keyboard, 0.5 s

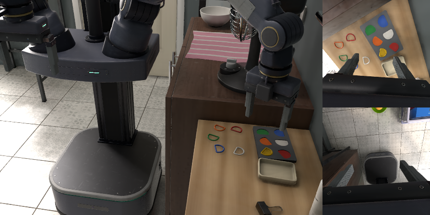R -315 335 703, 0 100 0, -98 0 18, 110. L 256 451 653, 4 100 4, 74 0 -67, 80. Camera 547, 0 54 84, 100 0 0

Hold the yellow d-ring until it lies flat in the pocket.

esc
